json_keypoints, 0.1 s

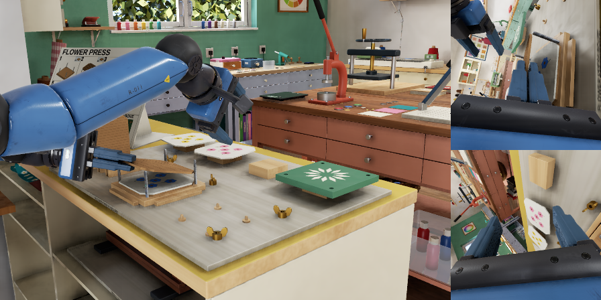R 641 -77 993, 75 33 -57, -58 -9 -81, 80. L 454 12 923, 69 -71 -16, -24 -1 -97, 7. Base. Camera 78 -758 1163, 60 76 -25, 78 -63 -2
{"right": {"points": [550.6, -116.1, 1061.7, 669.7, -72.3, 1033.7, 612.3, -81.1, 952.8]}, "left": {"points": [371.5, 97.0, 942.1, 450.8, 11.9, 909.8, 457.2, 12.2, 935.7]}, "base": [0.0, 0.0, 0.000]}

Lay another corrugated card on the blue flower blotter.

{"right": {"points": [550.3, -115.9, 1061.7, 669.4, -72.1, 1033.8, 612.0, -80.9, 952.9]}, "left": {"points": [371.7, 96.9, 931.3, 451.8, 12.0, 901.8, 456.6, 12.1, 921.2]}, "base": [0.0, 0.1, 0.000]}
